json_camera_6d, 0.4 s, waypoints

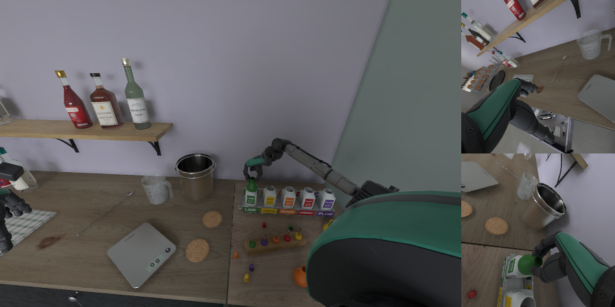R 101 120 756, 1 87 48, -86 -24 45, 16, tips 14 30 125, 24 60 125, 7 62 126, -10 43 56, -22 41 51. L -501 170 381, 0 88 48, 58 39 -71, 96, tips 15 12 123, 21 -106 124, 4 -106 125, -13 -107 122, -28 -104 102. Base. Head -36 29. Camera 656, 0 -87 -48
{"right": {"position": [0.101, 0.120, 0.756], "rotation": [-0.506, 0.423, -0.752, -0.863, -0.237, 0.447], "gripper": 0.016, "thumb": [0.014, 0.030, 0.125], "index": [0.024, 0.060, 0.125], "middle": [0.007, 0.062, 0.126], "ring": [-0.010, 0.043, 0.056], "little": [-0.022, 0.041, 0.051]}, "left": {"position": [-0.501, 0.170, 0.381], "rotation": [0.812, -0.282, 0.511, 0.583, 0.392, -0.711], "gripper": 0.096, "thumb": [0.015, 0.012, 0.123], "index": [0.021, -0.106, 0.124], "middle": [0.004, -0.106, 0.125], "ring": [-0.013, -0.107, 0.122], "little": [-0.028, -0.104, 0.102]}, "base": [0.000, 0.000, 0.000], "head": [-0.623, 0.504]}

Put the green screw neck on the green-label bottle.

{"right": {"position": [0.100, 0.122, 0.759], "rotation": [-0.981, 0.104, -0.165, -0.195, -0.471, 0.860], "gripper": 0.001, "thumb": [0.017, 0.051, 0.118], "index": [0.022, 0.052, 0.122], "middle": [0.006, 0.048, 0.120], "ring": [-0.010, 0.042, 0.056], "little": [-0.021, 0.041, 0.051]}, "left": {"position": [-0.501, 0.169, 0.382], "rotation": [0.812, -0.281, 0.511, 0.584, 0.392, -0.711], "gripper": 0.096, "thumb": [0.015, 0.012, 0.123], "index": [0.021, -0.106, 0.124], "middle": [0.004, -0.106, 0.125], "ring": [-0.013, -0.107, 0.122], "little": [-0.028, -0.104, 0.102]}, "base": [0.000, 0.000, 0.000], "head": [-0.622, 0.504]}
